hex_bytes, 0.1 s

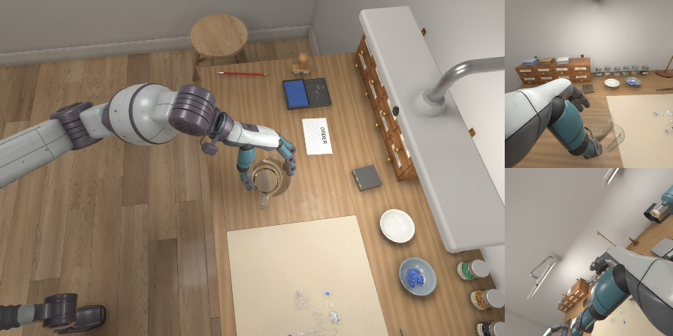R 11 542 -214, 13 8 99, 99 4 -13, 119, tips 21 -14 152, 30 130 154, 6 130 155. L 43 735 320, 22 88 -43, -92 5 -39, 84, tips 22 -7 154, 29 -111 155, 5 -111 154. Camera 871, 0 91 42, 100 0 0

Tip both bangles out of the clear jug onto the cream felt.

8008007FF80080080000080080080080080080080080080088B80C83E7DA76189F6B6800800800800800800800800800
